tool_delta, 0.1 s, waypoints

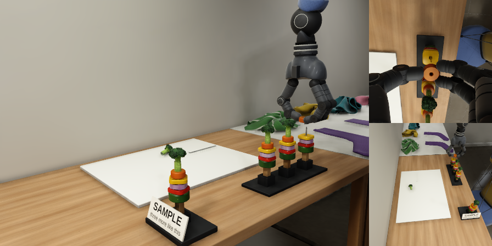R 322 203 892, 1 100 -2, 61 -2 -79, 19, tips 0 -22 158, 15 19 160, -15 19 160. Camera 349, -1 21 98, 100 4 0

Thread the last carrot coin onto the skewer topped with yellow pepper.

R507500503500500500486t500505498i500494497m500493496
